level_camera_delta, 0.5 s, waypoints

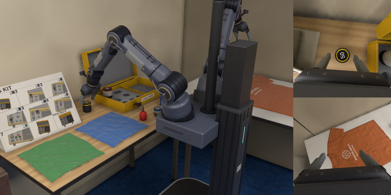R 646 403 2033, 50 82 29, 50 0 -86, 110. L -347 703 1653, -33 91 26, 63 0 78, 74. Base. Camera 778, 0 38 92, 100 0 0

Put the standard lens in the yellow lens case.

R500500500 L493531506500500500500 B500500500
